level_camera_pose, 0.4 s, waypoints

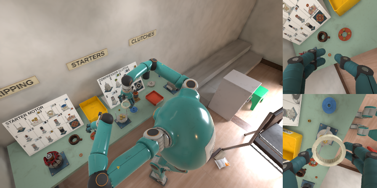R -115 854 691, -9 100 -1, 89 8 -45, 64, tips 0 -44 145, 12 37 147, -12 37 146. L -312 846 466, -54 82 19, 84 53 13, 19, tips 0 19 145, 12 -17 146, -12 -17 146. Base. Camera 1087, 0 73 68, 100 0 0
R471714423491600499589508455064t500500500i500500500m500500500 L422711367446582519584553513019t500500500i500500500m500500500 B500500500

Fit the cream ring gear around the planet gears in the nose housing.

R460724421501600499594499466049t500518498i500486498m500485498 L422711367446582519584552513019
